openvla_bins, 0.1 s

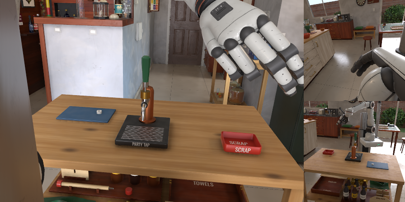R 244 -47 472, 63 77 11, -16 27 -95, 84, tips 21 13 177, 34 117 178, 9 118 178, -14 57 94, -30 56 85. Camera 443, 3 -94 -34

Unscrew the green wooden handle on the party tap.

124 121 144 127 113 132 121 128 130 128 128 124 128 128 125 128 128 128 128 128 128 128
